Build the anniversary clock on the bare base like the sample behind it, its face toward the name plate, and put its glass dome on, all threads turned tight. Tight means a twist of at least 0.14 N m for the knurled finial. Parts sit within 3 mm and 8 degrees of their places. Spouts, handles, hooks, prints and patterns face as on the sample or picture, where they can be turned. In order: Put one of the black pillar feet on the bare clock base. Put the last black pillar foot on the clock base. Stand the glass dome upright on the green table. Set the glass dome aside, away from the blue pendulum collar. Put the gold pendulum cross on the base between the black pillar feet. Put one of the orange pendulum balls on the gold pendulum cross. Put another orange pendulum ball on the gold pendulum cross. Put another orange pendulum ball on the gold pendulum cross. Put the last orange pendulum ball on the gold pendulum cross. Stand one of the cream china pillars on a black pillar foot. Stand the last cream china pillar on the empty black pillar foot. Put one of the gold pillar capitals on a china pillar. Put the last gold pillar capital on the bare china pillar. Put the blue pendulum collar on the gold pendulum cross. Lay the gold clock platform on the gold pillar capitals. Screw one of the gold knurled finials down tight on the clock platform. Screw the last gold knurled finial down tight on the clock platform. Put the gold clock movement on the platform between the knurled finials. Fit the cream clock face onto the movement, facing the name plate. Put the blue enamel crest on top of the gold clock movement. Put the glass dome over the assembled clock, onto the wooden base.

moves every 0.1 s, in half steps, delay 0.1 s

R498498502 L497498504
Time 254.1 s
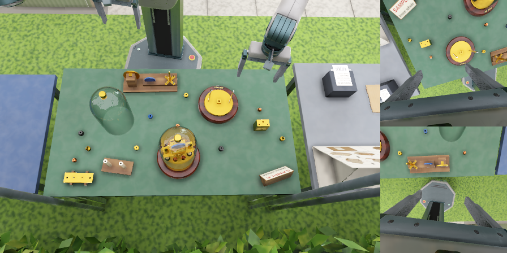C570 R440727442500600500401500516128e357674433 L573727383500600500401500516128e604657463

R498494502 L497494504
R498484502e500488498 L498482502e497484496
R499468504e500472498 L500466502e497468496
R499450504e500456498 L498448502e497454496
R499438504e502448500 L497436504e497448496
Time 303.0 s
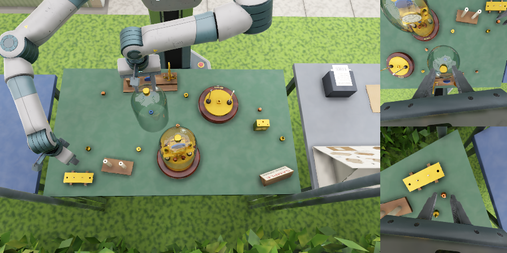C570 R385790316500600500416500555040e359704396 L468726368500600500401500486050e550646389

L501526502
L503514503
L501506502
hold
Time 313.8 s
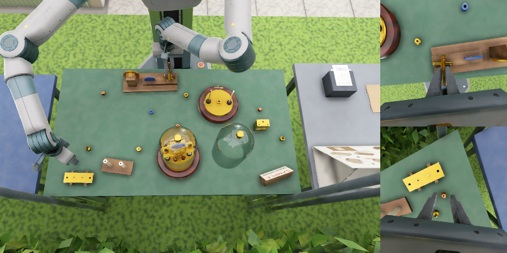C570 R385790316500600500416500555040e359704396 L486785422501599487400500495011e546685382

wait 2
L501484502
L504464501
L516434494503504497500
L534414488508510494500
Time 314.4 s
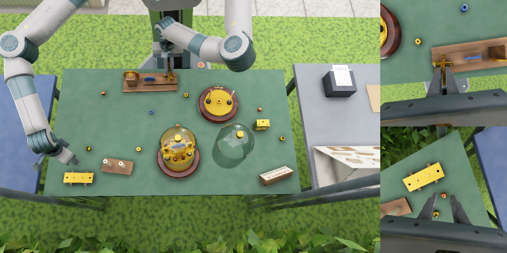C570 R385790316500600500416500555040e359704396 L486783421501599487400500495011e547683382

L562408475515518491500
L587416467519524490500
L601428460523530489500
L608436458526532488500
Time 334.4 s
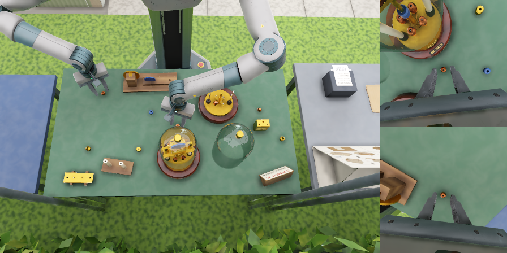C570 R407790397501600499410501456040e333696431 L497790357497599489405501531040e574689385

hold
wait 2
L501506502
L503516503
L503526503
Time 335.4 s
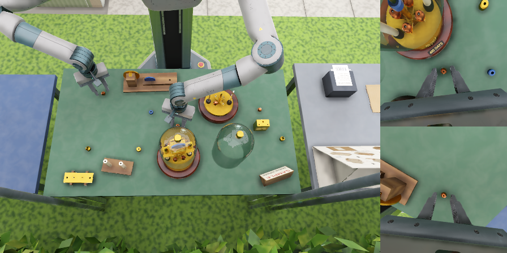C570 R408790397501600499410501456040e334696431 L497795357497599489405501531040e574693385

L501502502
hold
L501498502500500502460
L501498502
hold
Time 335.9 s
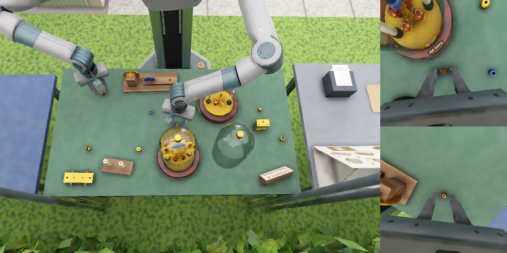C570 R408790397501600499410501456040e334696431 L497796357497599489405501531040e574694385

hold
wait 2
L501490502
L501476502
L511450505
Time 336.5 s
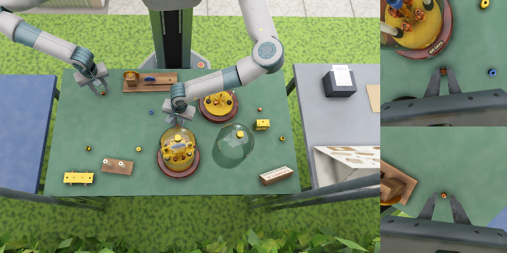C570 R408790397501600499410501456040e334696431 L497795357496599489405500531018e574694386

L526422513e530442504
Re503502497 L548404521
L569400530
L585404538
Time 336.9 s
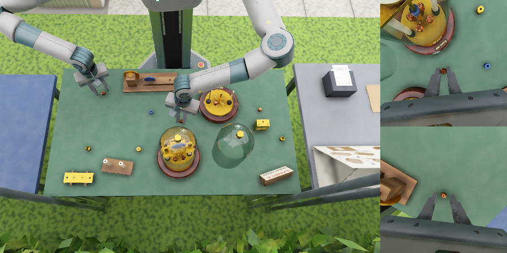C570 R408790397501600499410501456040e333697431 L502782359496599488405500531018e579685386

L594416543
L602422545
L603426547
L603426549502502499500
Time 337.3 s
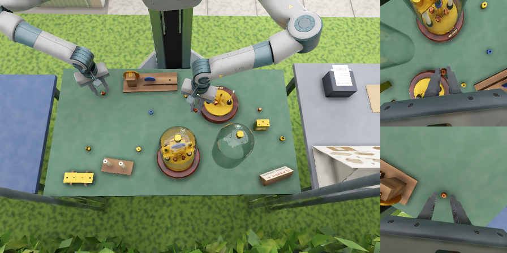C570 R408790397501600499410501456040e334696431 L518767366496599488405500531018e597673393

L602426555502504499500
L596428560500510498500e592454575
L591432565500520498500e589456581
L580442566500526500500e579468580
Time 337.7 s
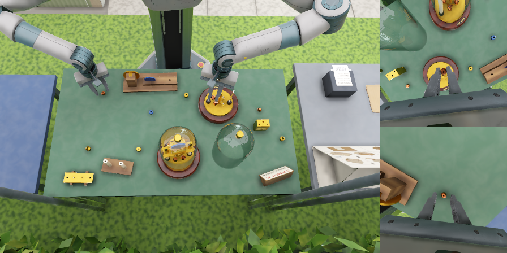C570 R408790397501600499410501456040e333696431 L536754375496599488406500535018e615665406

L567458567502528500500e573480577
L553490559502526500500e559502561
L538528547502524500500
L522566528502518500500
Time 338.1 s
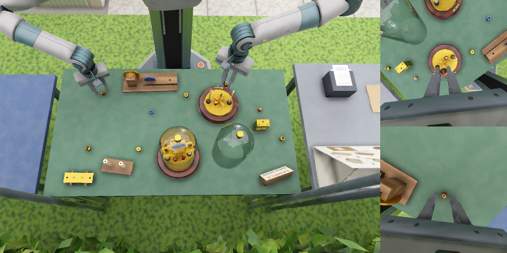C570 R408790398501600499410501456040e333696431 L547749386493599489413500550018e628661420

L511592515
L505600505500504498500
L501592502
L500568502e494538484
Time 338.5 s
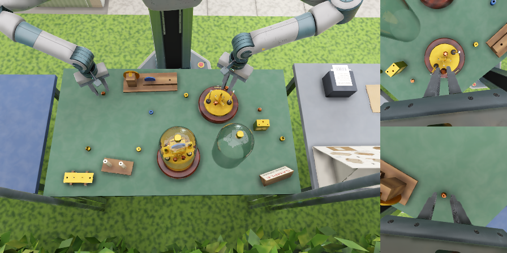C570 R408790397501600499410501456040e334696431 L549764389493599491417499555018e631670420

L501544504
L501522502
hold
hold
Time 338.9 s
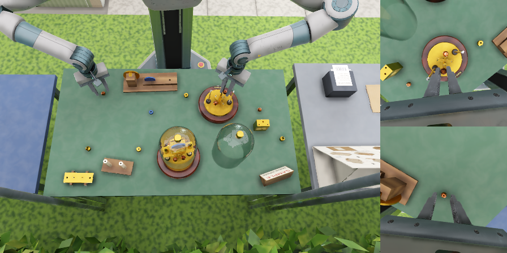C570 R408790398501600499410501456040e334696431 L549772389493599490417500555018e630676418

hold
hold
hold
L500498502
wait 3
R501508502 L500508502
R501516502 L500518502
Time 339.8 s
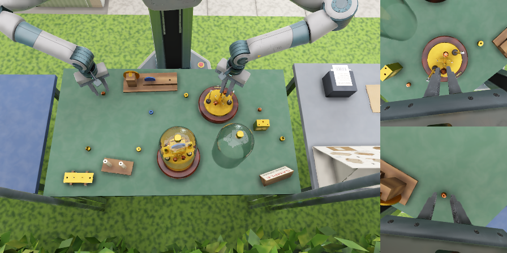C570 R408790397501600499410501456040e334696431 L549772389493599490417500555018e630676418

R501528502 L501530502
R501530502 L501534502
R501526502 L501530502
R500516502 L501524502
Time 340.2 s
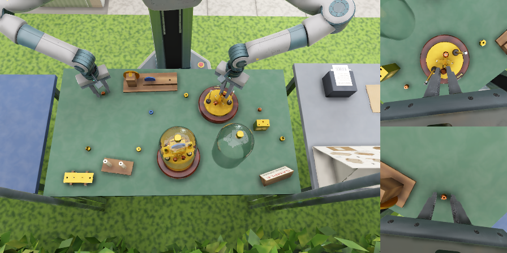C570 R408795398501600499410501456040e334698430 L549778389493599490417500555018e629679417

R500508502 L501520502
L501520502
L499518504
L500512502
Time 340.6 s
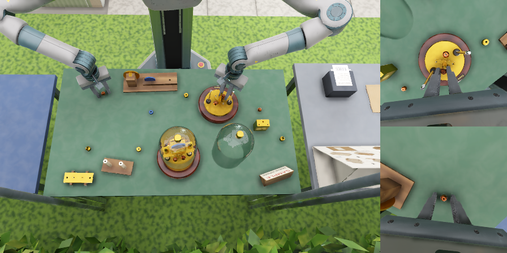C570 R408797398501600499410501456040e334699430 L549782389493599490417500555018e629683417

hold
hold
R501498502500500500460
L501500502500500502500
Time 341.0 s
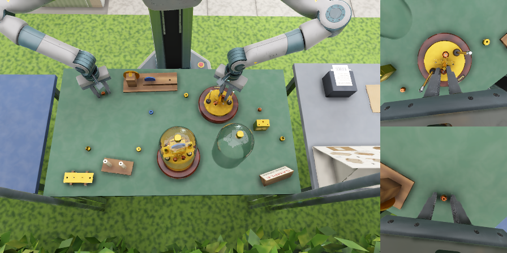C570 R408797398501600499410501456040e334699430 L549783389493599490417500555018e629684417

hold
hold
hold
hold
L501500502500500500510
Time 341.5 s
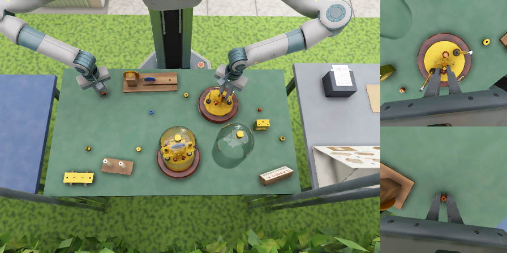C570 R408797398501600499410501456017e334699430 L549783389493599490417499555018e629684417

L501500502500500500506
hold
hold
R504490501 L501490502
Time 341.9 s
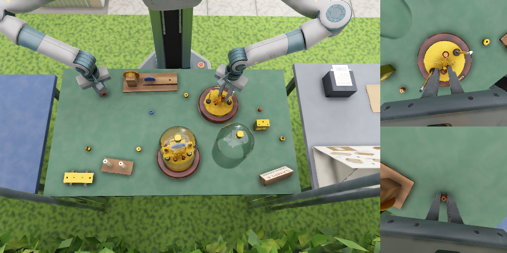C570 R408797398501600499410501456017e334699430 L549783389493599490417499555024e629684417

R506478500 L501476502
R526466496500498500500 L502450500
R552456491 L500420500e502444507
R581452484500496502500 L500396502
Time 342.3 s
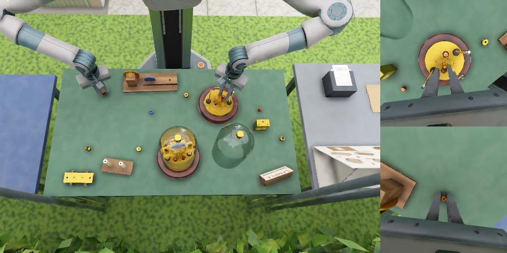C570 R409794397501600499410501455017e335698429 L549780389493599490417499555024e630682418

R598454480500494502500e557514399 L501386502
R607458478500494500500 L503390503
R613460479500494500500 L507404504
R618460483500494500500 L519428507
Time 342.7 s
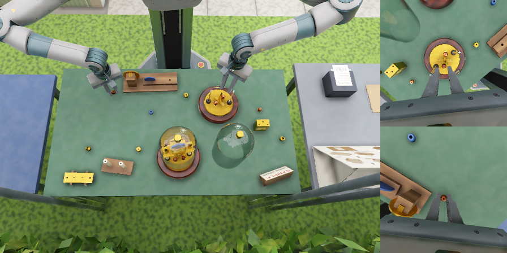C570 R425786394500600499412500453017e344701414 L549761389493599490417499555024e631669421

R622458484500492500500 L539454510
R623458488500492500500 L559490511500500500516
R624458491500492500500e614500401 L574526509e543520558
R623460495500492500500e618496409 L585554499500496498500
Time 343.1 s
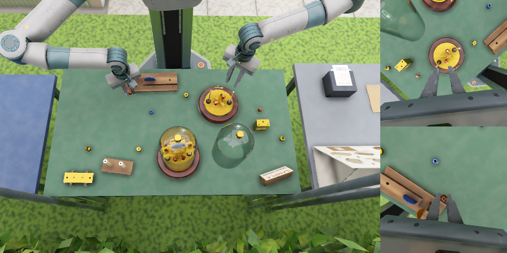C570 R446779390500600499414500449017e361703394 L554751390493599490417499555041e636665428

R625458495499492498500e627488417 L592570488502490499500
R622458498499492498500e628490428 L592574478505478497500
R622458500499492498500 L589572475509468498500
R621460502500492500500 L581566473509462498500
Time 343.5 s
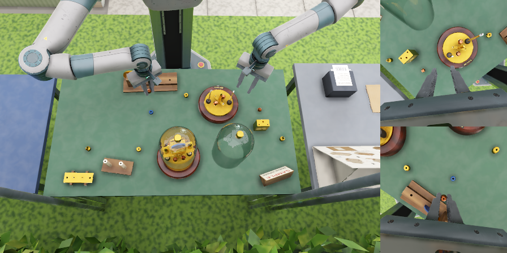C570 R468772389501600499416500445017e383702379 L570763388493599491414499550040e643671438

R621460502500492500500 L575562474509458496500
R623460503500492500500 L569564472508458494500
R621458502499492498500 L567570474508456494500
R621458502499492498500 L558570476507462496500
